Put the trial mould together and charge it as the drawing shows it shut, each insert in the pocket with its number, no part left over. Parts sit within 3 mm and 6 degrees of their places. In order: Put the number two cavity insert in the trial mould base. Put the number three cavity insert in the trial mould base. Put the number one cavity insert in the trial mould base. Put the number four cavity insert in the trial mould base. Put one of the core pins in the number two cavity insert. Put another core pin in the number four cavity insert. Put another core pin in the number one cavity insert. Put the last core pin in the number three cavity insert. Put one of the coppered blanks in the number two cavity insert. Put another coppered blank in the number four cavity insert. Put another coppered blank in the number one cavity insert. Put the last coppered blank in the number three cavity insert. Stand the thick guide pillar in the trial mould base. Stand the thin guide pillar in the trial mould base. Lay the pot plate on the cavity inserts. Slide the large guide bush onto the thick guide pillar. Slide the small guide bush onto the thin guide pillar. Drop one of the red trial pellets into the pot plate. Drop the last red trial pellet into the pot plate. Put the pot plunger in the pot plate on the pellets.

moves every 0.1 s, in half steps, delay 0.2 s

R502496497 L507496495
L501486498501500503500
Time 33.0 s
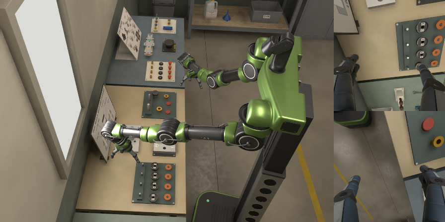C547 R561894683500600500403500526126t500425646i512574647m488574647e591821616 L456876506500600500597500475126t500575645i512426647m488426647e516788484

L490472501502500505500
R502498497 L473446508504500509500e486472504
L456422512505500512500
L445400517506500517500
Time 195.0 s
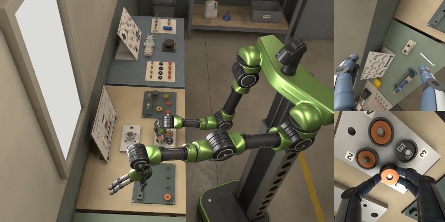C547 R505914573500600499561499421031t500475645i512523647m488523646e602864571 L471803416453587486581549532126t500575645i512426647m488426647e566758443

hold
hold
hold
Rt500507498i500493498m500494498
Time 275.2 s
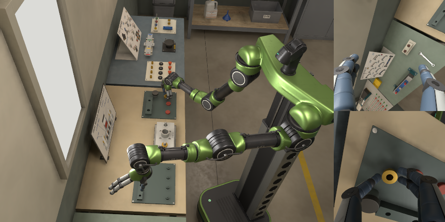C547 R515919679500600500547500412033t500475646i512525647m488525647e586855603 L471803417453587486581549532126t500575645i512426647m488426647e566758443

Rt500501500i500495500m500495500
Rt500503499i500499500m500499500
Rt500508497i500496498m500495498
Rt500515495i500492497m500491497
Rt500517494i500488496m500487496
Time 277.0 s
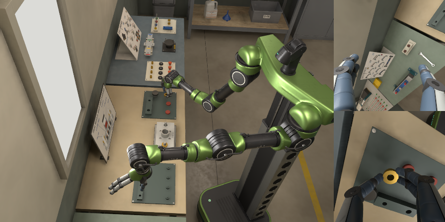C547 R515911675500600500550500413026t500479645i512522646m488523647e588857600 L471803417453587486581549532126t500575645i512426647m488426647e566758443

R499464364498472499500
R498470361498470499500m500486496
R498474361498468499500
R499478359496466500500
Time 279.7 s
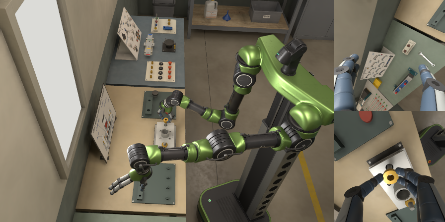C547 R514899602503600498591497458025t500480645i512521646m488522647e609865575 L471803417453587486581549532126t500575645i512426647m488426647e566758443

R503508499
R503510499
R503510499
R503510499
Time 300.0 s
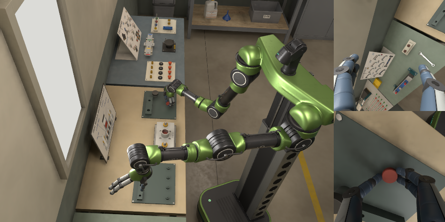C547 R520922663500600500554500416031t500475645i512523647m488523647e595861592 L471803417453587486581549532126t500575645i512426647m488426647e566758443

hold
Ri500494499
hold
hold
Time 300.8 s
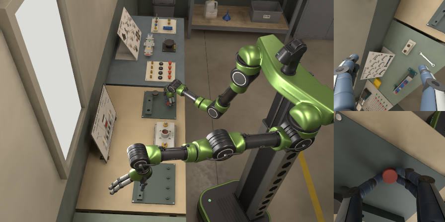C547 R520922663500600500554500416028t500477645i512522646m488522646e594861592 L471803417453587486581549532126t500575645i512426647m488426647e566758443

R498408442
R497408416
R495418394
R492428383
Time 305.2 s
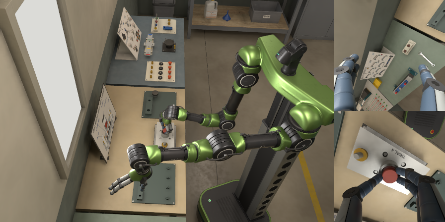C547 R513901580502600499554498416028t500477645i512522646m488522646e606865573 L471803417453587486581549532126t500575645i512426647m488426647e566758443

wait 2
Rt500505499i500495499m500495499
Rt500502500i500498500m500498500
Rt500499500i500501500m500501500
Rt500498500i500502500m500502500
Rt500497500i500503500m500503500
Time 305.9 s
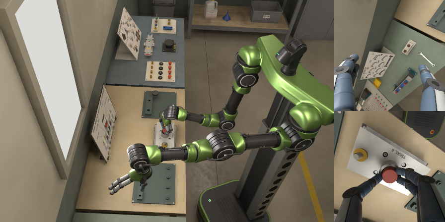C547 R513901580502600499554498416029t500476645i512523646m488523647e606865573 L471803416453587486581549532126t500575645i512426647m488426647e566758443

Rt500497500i500504500m500504500
hold
Rt500498500m500503500
Rt500498500
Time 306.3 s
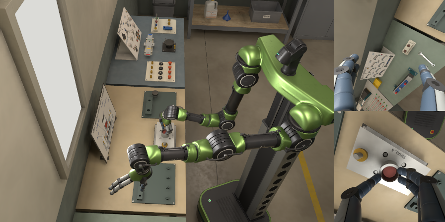C547 R513901580502600499554498416036t500473645i512527646m488526647e606865573 L471803416453587486581549532126t500575645i512426647m488426647e566758443

Rt500498500i500501500
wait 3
R503496499t500492500i500509500m500508500
R502494501
R500486516t500493500i500507500m500507500
R496478535
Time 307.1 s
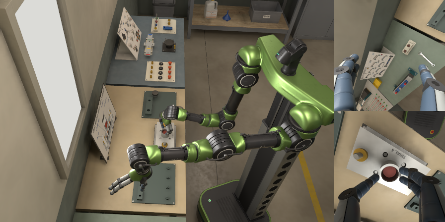C547 R513901580502600499554498416047t500467645i512532647m488531647e606865573 L471803416453587486581549532126t500575645i512426647m488426647e566758443

R489478568
R484480597
R482486618
R480488629501500503500
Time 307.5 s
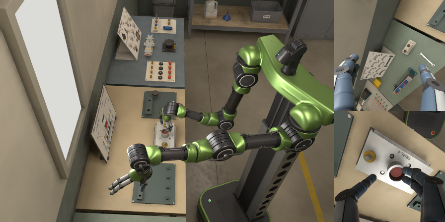C547 R512898590502600498554497416056t500463645i512536647m488536647e604865574 L471803416453587486581549532126t500575645i512426647m488426647e566758443

R479488631
R479490631
R479492631
R479496631
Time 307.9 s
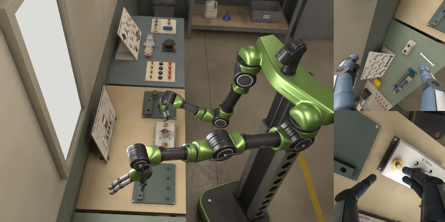C547 R507896612501600498554497416056t500463645i512536647m488536647e597863578 L471803417453587486581549532126t500575645i512426647m488426647e566758443

R481498632
R479500631503500502500
R479502631
R479506631
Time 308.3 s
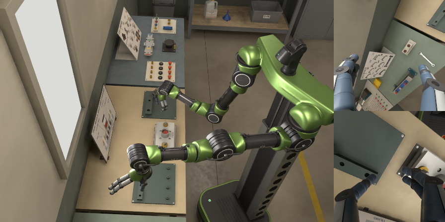C547 R503896634501600498555498416056t500463645i512536647m488536647e589861586 L471803417453587486581549532126t500575645i512426647m488426647e566758443

R480510629
R481516627
R481522627
R480528624
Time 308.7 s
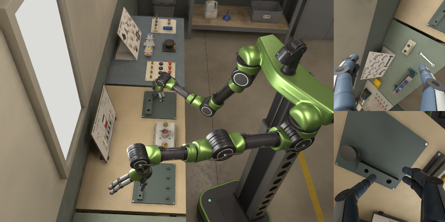C547 R500898654501600499555498416056t500463645i512536647m488536647e583857593 L471803417453587486581549532126t500575645i512426647m488426647e566758443

R482534618
R484538606503500504500
R488538578
R492534551
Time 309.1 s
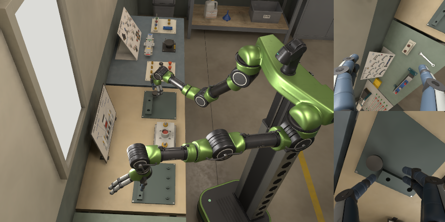C547 R496904677501600499555498416056t500463645i512536647m488536647e572847609 L471803417453587486581549532126t500575645i512426647m488426647e566758443

R498526524
R500518509
hold
hold
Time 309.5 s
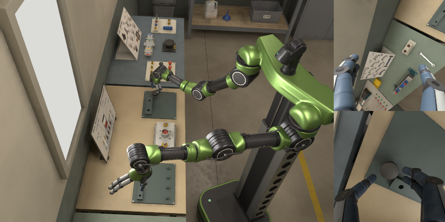C547 R494910684500600499555499416056t500463645i512536647m488536647e570842614 L471803417453587486581549532126t500575645i512426647m488426647e566758443

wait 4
R504496497
hold
hold
hold
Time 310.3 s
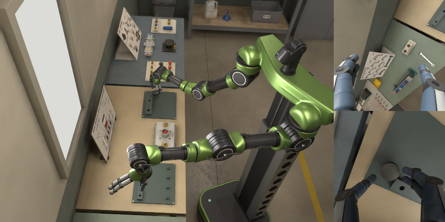C547 R494910684500600500555500416056t500463645i512536647m488536647e570843614 L471803417453587486581549532126t500575645i512426647m488426647e566758443

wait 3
R503508499
R503520499
R504526497
R504526497
R503520499
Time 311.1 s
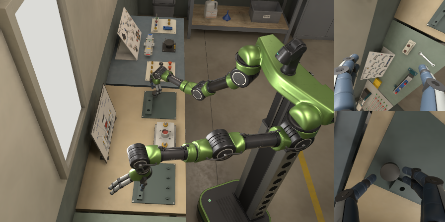C547 R494912684500600500555500416056t500463645i512536647m488536647e569842614 L471803417453587486581549532126t500575645i512426647m488426647e566758443

R503512499
R503506499
hold
hold
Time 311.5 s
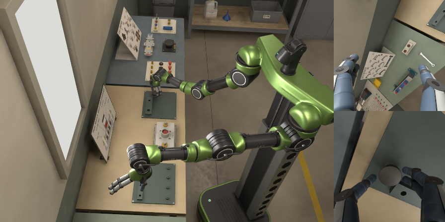C547 R494916684500600500555500416056t500463645i512536647m488536647e569841614 L471803417453587486581549532126t500575645i512426647m488426647e566758443

hold
Rt500504500i500496500m500496500
Rt500505500i500495500m500495500
Rt500505500i500495500m500495500
Rt500505500i500495500m500495500
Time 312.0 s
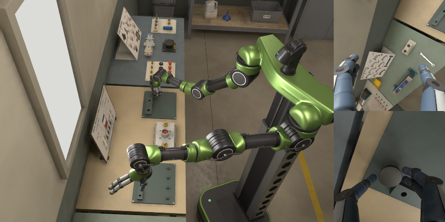C547 R494916684500600500555500416053t500464645i512535647m488535647e569841614 L471803417453587486581549532126t500575645i512426647m488426647e566758443

Rt500505500i500495500m500495500
Rt500505500i500495500m500499500
Rt500503499i500497499m500497499
Rt500511497i500491498m500490498
Rt500519494i500485496m500484496
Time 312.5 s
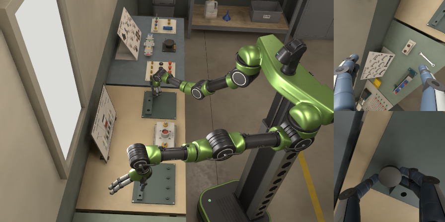C547 R494916684500600500555500416041t500471645i512529646m488530646e569841614 L471803417453587486581549532126t500575645i512426647m488426647e566758443

Rt500521493i500483495m500483495
Rt500521493i500482495m500482495
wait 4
R504494497
hold
hold
R503494499
hold
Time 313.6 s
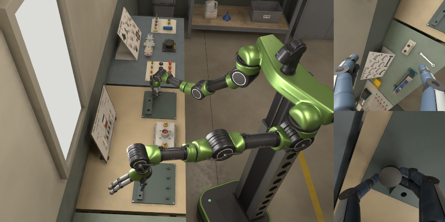C547 R494916684500600500555500416041t500471645i512529646m488529646e569841614 L471803417453587486581549532126t500575645i512426647m488426647e566758443

hold
R503486499
R504474497
R506450485
R509426468
R513408441
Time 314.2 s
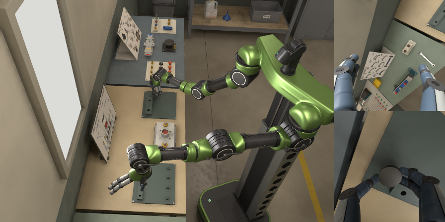C547 R494914684500600500555500416041t500471645i512529646m488529646e570843613 L471803417453587486581549532126t500575645i512426647m488426647e566758443

R519406414
R523416394
R525428383
R526442377
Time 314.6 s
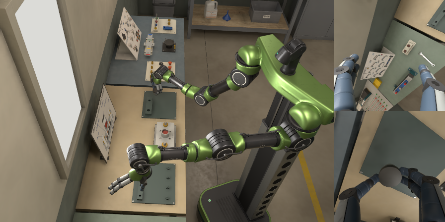C547 R497899671499600500555501416041t500471645i512529646m488529646e576850604 L471803417453587486581549532126t500575645i512426647m488426647e566758443

R525452374
R525462370
R526468368
R526476365
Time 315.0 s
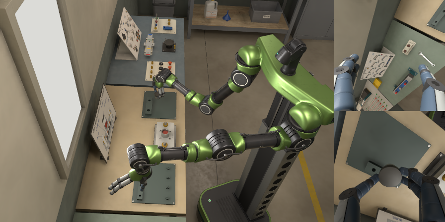C547 R501891651499600500555501416041t500471645i512529646m488529646e583857593 L471803417453587486581549532126t500575645i512426647m488426647e566758443

R527482363
R528490364
R527494366
R527498366
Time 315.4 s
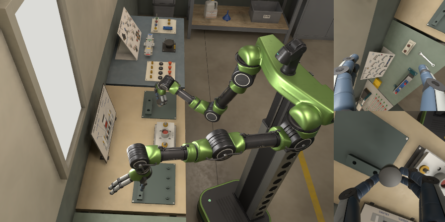C547 R504888631499600500555501416041t500471645i512529646m488529646e589860586 L471803417453587486581549532126t500575645i512426647m488426647e566758443

R526502365
R527504363
R527506366
R526506372
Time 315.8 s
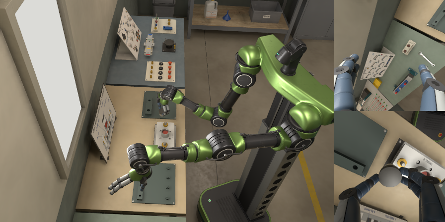C547 R508889608500600500555501416041t500471645i512529646m488529646e597863578 L471803417453587486581549532126t500575645i512426647m488426647e566758443

R523508382
R519512405
R515514433
R510514462
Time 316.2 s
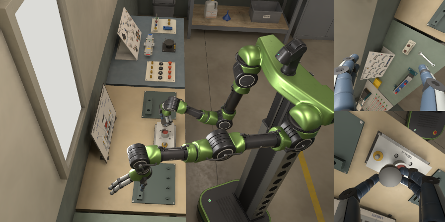C547 R513891585500600500555501416041t500471645i512529646m488529646e604865573 L471803416453587486581549532126t500575645i512426647m488426647e566758443

R505512482
hold
hold
R503498499
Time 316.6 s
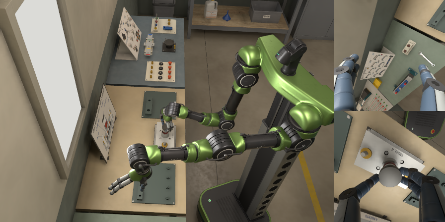C547 R514893580500600500555500416041t500471645i512529646m488529646e606865572 L471803417453587486581549532126t500575645i512426647m488426647e566758443

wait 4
R502496501
hold
hold
R503496499
hold
hold
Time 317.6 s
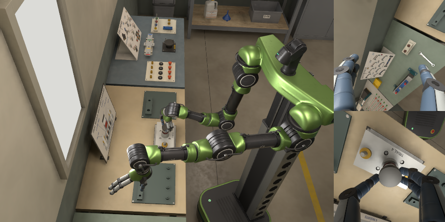C547 R513894580500600500555500416041t500471645i512529646m488529646e606865572 L471803417453587486581549532126t500575645i512426647m488426647e566758443

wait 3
R502498501499500502500
R500500500496500503500
R500500500495500502500
R503500499
R503500499
R503500499
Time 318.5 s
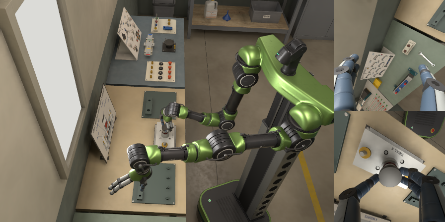C547 R513894580499600498555499416041t500471645i512529646m488529646e606865573 L471803417453587486581549532126t500575645i512426647m488426647e566758443

R503502499
R503502499
R504504500
R502506501
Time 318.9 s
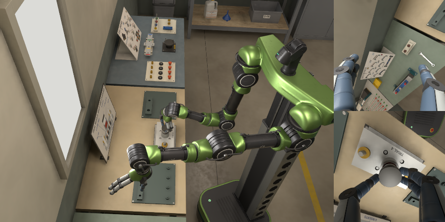C547 R513895580499600497555498416041t500471645i512529646m488529646e606865573 L471803417453587486581549532126t500575645i512426647m488426647e566758443

R502508501
R503510499
R503508499
hold
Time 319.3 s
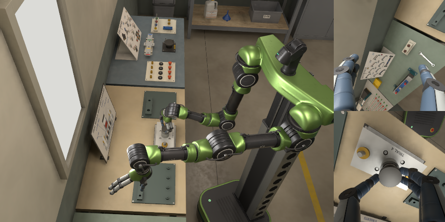C547 R513897580499600497555498416041t500471645i512529646m488529646e607865573 L471803417453587486581549532126t500575645i512426647m488426647e566758443

hold
hold
R503498499t500515496i500486497m500487497
Rt500505499i500495499m500495499
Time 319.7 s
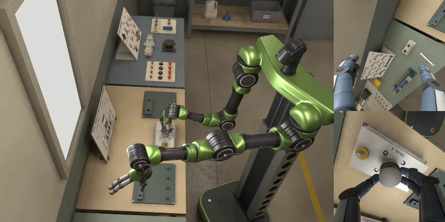C547 R513898580499600497555498416041t500471645i512529646m488529646e607865573 L471803417453587486581549532126t500575645i512426647m488426647e566758443

Rt500499500i500501500m500501500
Rt500498500i500502500m500502500
Rt500497500i500503500m500503500
Rt500497500i500503500m500503500
hold
Rt500498500
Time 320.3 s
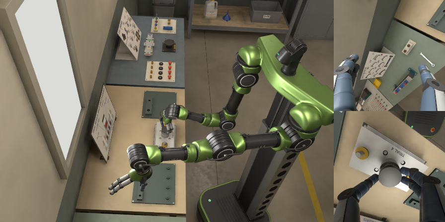C547 R513898580499600497555498416047t500468645i512532646m488532646e607865573 L471803416453587486581549532126t500575645i512426647m488426647e566758443

Ri500501500
Rt500498501i500501500m500501500
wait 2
R503490502
R503478502
R503466499
R503458499
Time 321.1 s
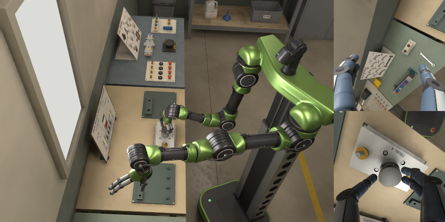C547 R513898580499600497555498416053t500464646i512534646m488534646e607865573 L471803416453587486581549532126t500575645i512426647m488426647e566758443

R505440498
R512420500
R523404499
R538400498
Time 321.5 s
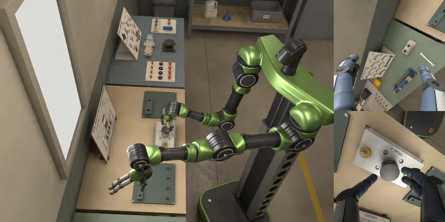C547 R514890580499600497555498416053t500464646i512534646m488534646e604865572 L471803416453587486581549532126t500575645i512426647m488426647e566758443

R552420497
R561446498500500500500
R561474498
R551490499
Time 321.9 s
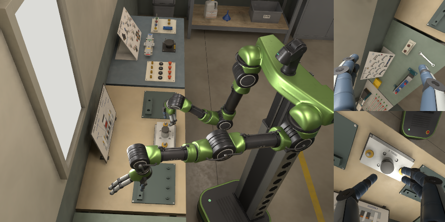C547 R518876580498600497555499416053t500464646i512534646m488534646e603864572 L471803416453587486581549532126t500575645i512426647m488426647e566758443

R535498499
R521504500
R512504500
hold
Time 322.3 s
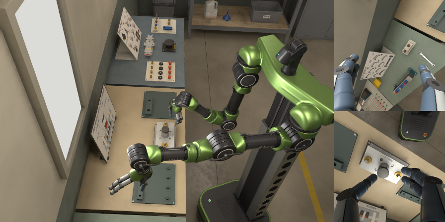C547 R527873580498600497555499416053t500464646i512534646m488534646e609865573 L471803416453587486581549532126t500575645i512426647m488426647e566758443

hold
hold
hold
hold
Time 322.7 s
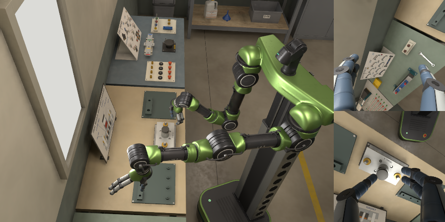C547 R528873580499600497555498416053t500464646i512534646m488534646e611865573 L471803416453587486581549532126t500575645i512426647m488426647e566758443

hold
hold
hold
hold
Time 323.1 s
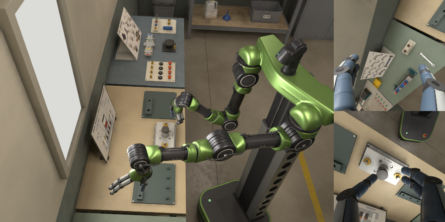C547 R528873580499600497555498416053t500464646i512534646m488534646e610865573 L471803416453587486581549532126t500575645i512426647m488426647e566758443

hold
hold
hold
hold
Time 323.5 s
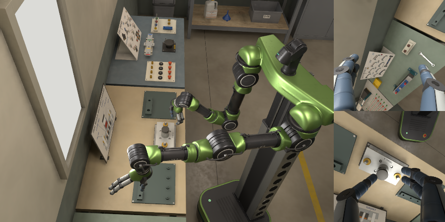C547 R528873580499600497555498416053t500464646i512534646m488534646e610865573 L471803416453587486581549532126t500575645i512426647m488426647e566758443

done
